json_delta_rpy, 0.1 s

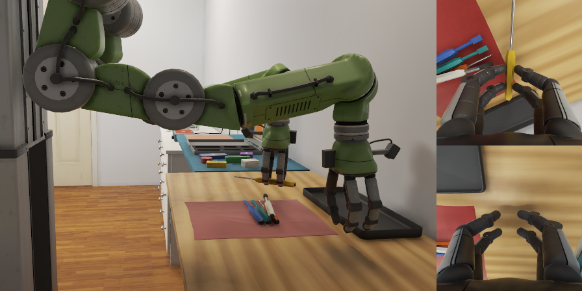R 529 -211 65, 8 0 -100, 1 -100 0, 28, tips 18 -22 147, 18 22 147, -18 22 147, -18 -22 147. L 486 120 59, 4 14 -99, 43 89 14, 12, tips 18 15 146, 18 -13 146, -18 -14 146, -18 14 145. Base. Camera 162 -875 312, 17 97 -16, 99 -17 3

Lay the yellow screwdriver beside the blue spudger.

{"left": {"position": {"x": -8.7, "y": -12.0, "z": -0.1}, "rotation": {"roll": 0.5, "pitch": -0.2, "yaw": -7.7}, "grip": 0.00}}
